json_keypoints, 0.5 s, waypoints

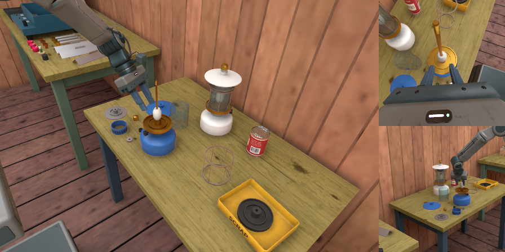R 619 38 173, 23 -49 -84, -90 -43 1, 38. Base. Camera 257 -586 661, 52 58 -63, 77 -64 5
{"arm": {"points": [592.1, 96.9, 273.3, 645.4, 50.1, 172.3, 593.5, 25.4, 172.8]}, "base": [0.0, 0.0, 0.000]}

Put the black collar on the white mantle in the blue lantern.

{"arm": {"points": [601.6, 162.8, 207.0, 646.9, 109.5, 106.1, 598.4, 92.4, 106.4]}}
